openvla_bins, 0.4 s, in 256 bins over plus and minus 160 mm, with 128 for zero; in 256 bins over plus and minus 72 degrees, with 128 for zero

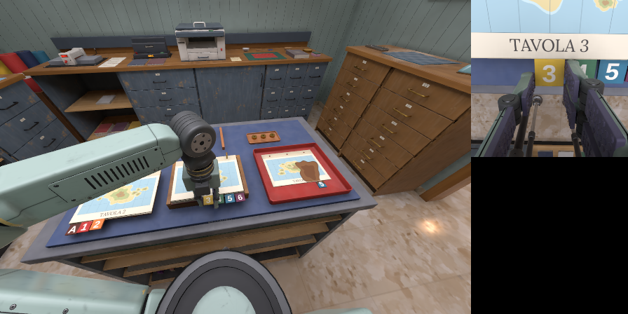R -83 130 473, -1 71 71, 99 -12 12, 30. Base. Camera 1350, 0 -71 -71

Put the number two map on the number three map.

126 126 125 128 128 128 94 128 128 128
